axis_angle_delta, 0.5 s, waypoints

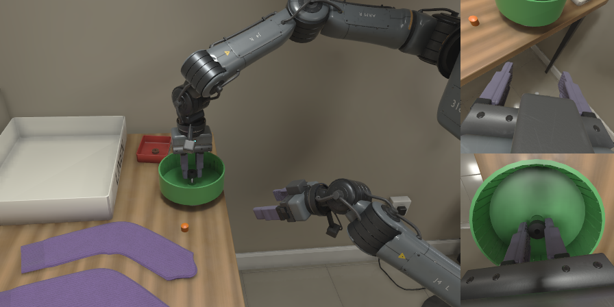R 643 -231 65, 0 1 -100, 100 4 0, 26. L 471 -94 57, 55 -62 -57, -75 -67 0, 75. Base. Camera 716 547 649, -18 -81 -56, -98 18 5

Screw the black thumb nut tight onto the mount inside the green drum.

right position: 0.1 0.1 -1.2; gripper: 0.0
left position: 0.0 0.0 0.0; gripper: 7.4
base: 0.0 0.0 0.0
